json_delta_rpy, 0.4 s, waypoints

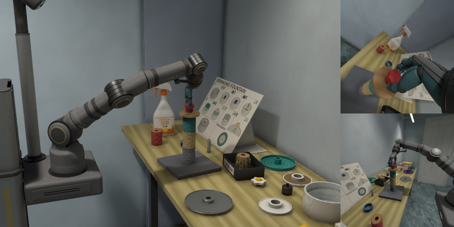R 561 -5 275, 0 -1 -100, 24 97 -1, 34, tips 13 16 105, 18 63 106, 3 62 106. Base. Camera -49 -1522 722, 31 91 -28, 94 -33 0

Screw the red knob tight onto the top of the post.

{"arm": {"position": {"x": -0.3, "y": -1.1, "z": 1.1}, "rotation": {"roll": 0.4, "pitch": 0.1, "yaw": -38.1}, "grip": 0.22, "thumb": {"thumb_x": 0.8, "thumb_y": 15.8, "thumb_z": -4.0}, "index": {"index_x": -1.0, "index_y": -9.5, "index_z": -3.1}, "middle": {"middle_x": 0.0, "middle_y": -3.9, "middle_z": -2.2}}, "base": {"forward": 0.1, "left": 0.0, "turn_left": 0.0}}
